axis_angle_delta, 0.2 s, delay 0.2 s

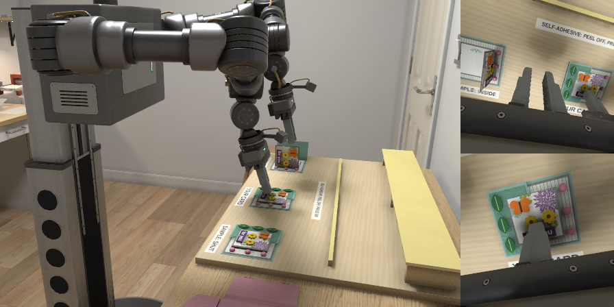R 477 -4 44, 31 -1 -95, -4 -100 0, 0. L 528 145 147, 26 -1 -97, -4 -100 0, 18. Base. Camera 603 -1050 474, -20 93 -30, 98 21 0

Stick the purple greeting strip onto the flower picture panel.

right position: 0.0 0.0 -0.3
